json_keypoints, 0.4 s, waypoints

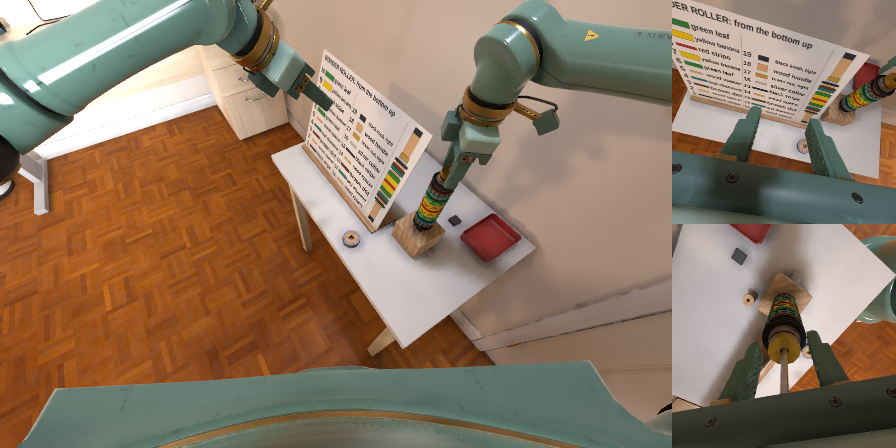R 479 -237 970, 0 0 -100, -97 23 0, 48. L 580 12 1069, 35 -55 -76, -84 -54 0, 48. Base. Camera 147 -3 1330, 53 -2 -85, -5 -100 0
{"right": {"points": [479.1, -236.4, 1090.5, 512.1, -244.5, 970.5, 446.0, -228.9, 970.5]}, "left": {"points": [537.6, 78.0, 1159.9, 550.7, -6.0, 1068.5, 608.5, 30.6, 1068.7]}, "base": [0.0, 0.0, 0.000]}

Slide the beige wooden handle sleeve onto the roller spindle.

{"right": {"points": [478.8, -236.4, 1103.8, 511.7, -244.6, 983.7, 445.7, -228.7, 983.8]}, "left": {"points": [537.6, 77.9, 1159.9, 550.6, -6.1, 1068.6, 608.5, 30.6, 1068.8]}}
